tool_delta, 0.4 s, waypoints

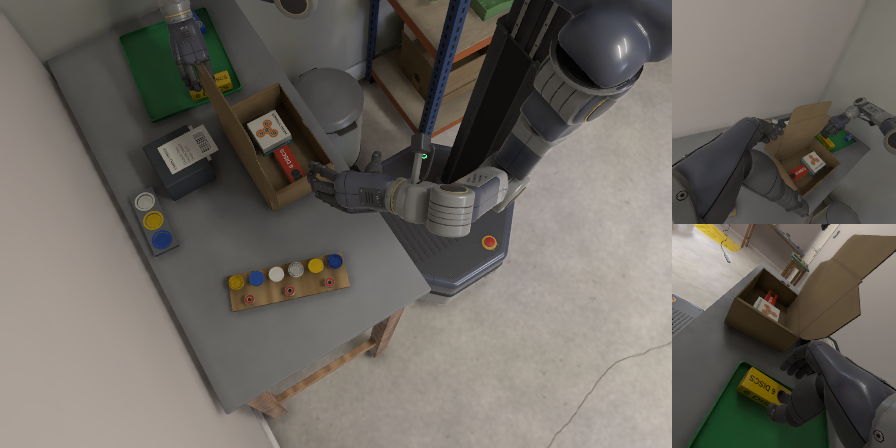R -313 1162 828, 3 99 -10, 35 -10 -93, 52, tips 15 13 125, 21 81 126, 4 81 125, -13 81 121, -28 83 109. L 11 930 475, -21 62 75, 97 4 24, 96, tips 15 12 123, 21 -106 124, 4 -106 125, -13 -107 122, -28 -104 102. Base. Camera 2026, -1 93 36, 100 1 0

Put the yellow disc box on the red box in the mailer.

R501496537500500499501t500500500i500500500m500500500r500500500l500500500 L500500500500500500500
